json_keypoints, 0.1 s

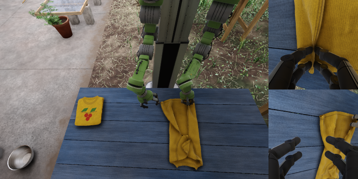R 486 -186 949, -6 37 -93, -16 91 37, 53, tips 18 -34 147, 18 34 147, -18 34 147, -18 -34 146. L 409 99 831, 2 34 -94, -6 -94 -34, 0, tips 19 8 148, 18 -7 149, -18 -8 148, -18 7 148. Base. Camera 905 -229 1750, -55 -8 -83, -5 100 -6
{"right": {"points": [493.5, -229.9, 1060.5, 491.6, -219.0, 935.6, 479.9, -152.7, 962.6], "thumb": [18.0, -34.1, 146.8], "index": [18.4, 34.4, 146.5], "middle": [-18.4, 33.8, 146.5], "ring": [-18.4, -33.8, 146.3]}, "left": {"points": [406.1, 59.2, 944.1, 408.0, 90.0, 827.8, 409.3, 108.8, 834.5], "thumb": [18.8, 8.4, 147.8], "index": [18.4, -6.8, 148.8], "middle": [-18.4, -8.2, 148.4], "ring": [-18.4, 6.6, 148.3]}, "base": [0.0, 0.0, 0.000]}

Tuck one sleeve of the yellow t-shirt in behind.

{"right": {"points": [493.4, -229.5, 1060.6, 491.5, -218.9, 935.6, 479.8, -152.1, 962.8], "thumb": [18.0, -33.8, 146.4], "index": [18.4, 34.8, 146.6], "middle": [-18.4, 34.2, 146.6], "ring": [-18.4, -34.2, 146.4]}, "left": {"points": [405.9, 58.0, 942.1, 407.8, 89.6, 825.9, 409.1, 108.3, 832.8], "thumb": [18.8, -21.8, 129.2], "index": [18.4, 36.2, 117.8], "middle": [-18.4, 33.8, 118.5], "ring": [-18.4, -34.6, 118.6]}, "base": [-0.1, 0.0, 0.000]}
